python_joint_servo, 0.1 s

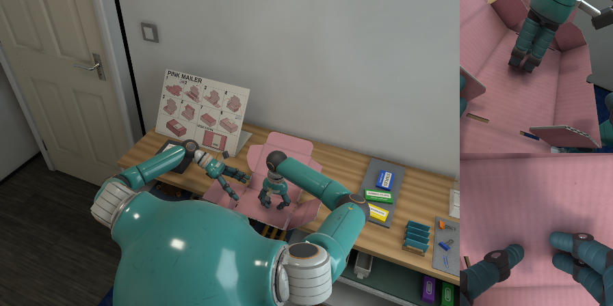R joints 75 29 -69 85 69 -86 -21, 477 -30 838, 7 0 -100, 0 100 0, 24, tips 0 -20 143, 12 20 144, -12 22 145. L joints 38 45 -29 91 109 -67 42, 453 98 900, -1 -88 -48, -94 -15 30, 126, tips 0 75 146, 12 -74 147, -12 -75 146. Torso joints 486. Base. Camera -424 -283 1890, 68 33 -65, 42 -91 -1
right.servo_j([1.305, 0.505, -1.201, 1.475, 1.205, -1.495, -0.368])
right.gripper.move(0.024)
right.move_thumb(0.000, -0.020, 0.143)
right.move_index(0.012, 0.020, 0.144)
right.move_middle(-0.012, 0.022, 0.145)
left.servo_j([0.656, 0.792, -0.503, 1.587, 1.896, -1.171, 0.734])
left.gripper.move(0.126)
left.move_thumb(0.000, 0.075, 0.146)
left.move_index(0.012, -0.074, 0.147)
left.move_middle(-0.012, -0.075, 0.146)
torso.move(0.486)
base.move(0.000, 0.000, 0.000)

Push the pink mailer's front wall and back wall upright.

right.servo_j([1.299, 0.504, -1.211, 1.470, 1.196, -1.492, -0.369])
right.gripper.move(0.035)
right.move_thumb(0.000, -0.026, 0.145)
right.move_index(0.012, 0.025, 0.147)
right.move_middle(-0.012, 0.025, 0.146)
left.servo_j([0.629, 0.811, -0.462, 1.550, 1.936, -1.213, 0.630])
left.move_thumb(0.000, 0.075, 0.145)
left.move_middle(-0.012, -0.074, 0.147)
